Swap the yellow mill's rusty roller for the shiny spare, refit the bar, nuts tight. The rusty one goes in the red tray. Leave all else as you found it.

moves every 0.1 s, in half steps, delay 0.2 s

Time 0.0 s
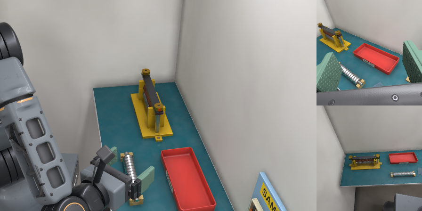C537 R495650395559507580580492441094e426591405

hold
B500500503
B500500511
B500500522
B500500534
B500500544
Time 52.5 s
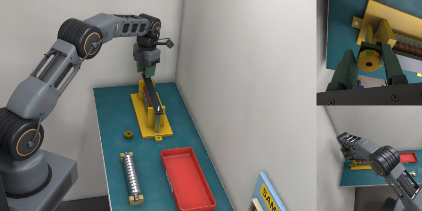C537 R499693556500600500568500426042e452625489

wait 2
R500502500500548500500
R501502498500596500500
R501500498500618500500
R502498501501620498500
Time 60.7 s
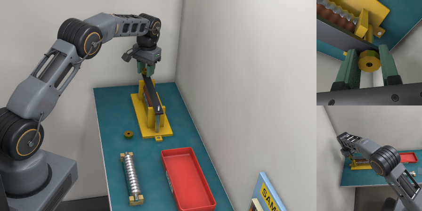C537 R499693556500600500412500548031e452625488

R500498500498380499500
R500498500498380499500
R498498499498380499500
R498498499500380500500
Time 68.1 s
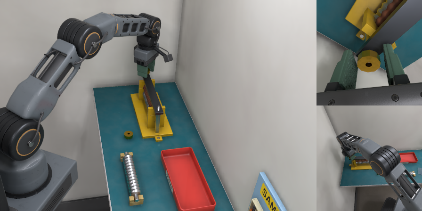C537 R499692556500600500444500417042e452625489

R500500500500624500500
R500500500500624500500
R500500500501622498500
R500500500501624498500
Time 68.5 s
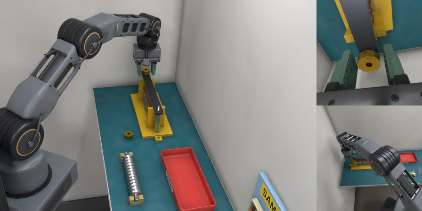C537 R499692556500600500400500492042e452625489

R500500500500624500500
R500500500502624501500
R500500500502624501481
R500498500500624500500
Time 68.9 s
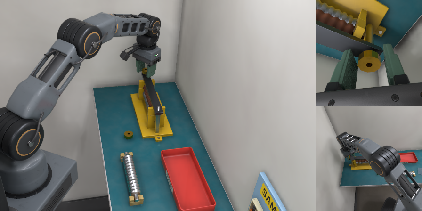C537 R499693556500600500431500573042e452625489

R500500500500614500500
R500500500500574500500
R500500497500522500500
R501500498500456500500
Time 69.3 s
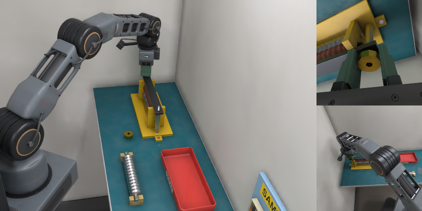C537 R499692557500600500508500600030e452625489

R501500498500404500500
R501500498500380500490
R500500500500376500500
R500500500500376500500
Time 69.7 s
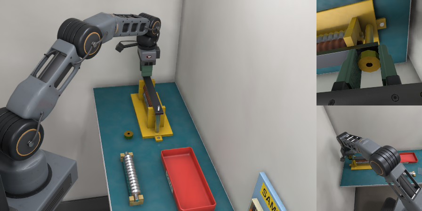C537 R499692556500600500469500595029e452625489

R500500500498376499500
R500500500498376499500
R500500500498376499500
R500500500498376499500
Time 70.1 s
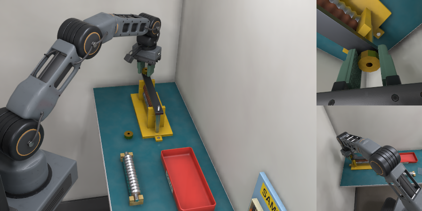C537 R499692556500600500406500535029e452625488

R500500500498376499500
R500500500498376499500
R498500499498378499500
R498500499498376499500
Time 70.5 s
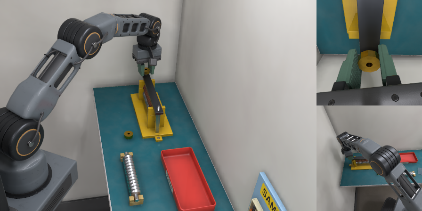C537 R499692556500600500414500449029e452625488

R500500500500376500500
R500500500500376500500
R498498499500378500500
R498496499500376500500
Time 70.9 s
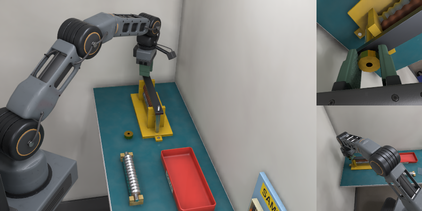C537 R499692556500600500486500401029e452625489

R498494499500384500500
R498494499500426500500
hold
R498498499500496500500
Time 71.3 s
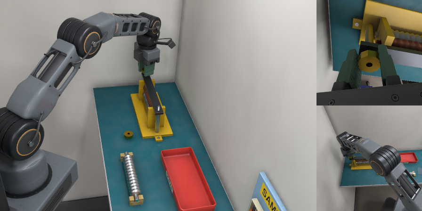C537 R499692557500600501564500423029e452625488

hold
R498496499499504502500
R498484499499520502500
R497472498500544500500
R485466497500572500500
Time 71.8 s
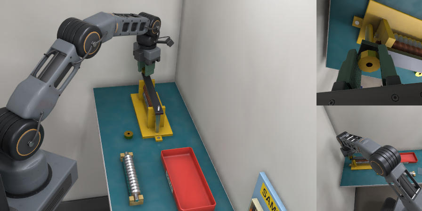C537 R499692557500600500567500426029e452625488

R472472494500594500500
R460484491500604500500
R454490489500608500500
R451496489500608500500
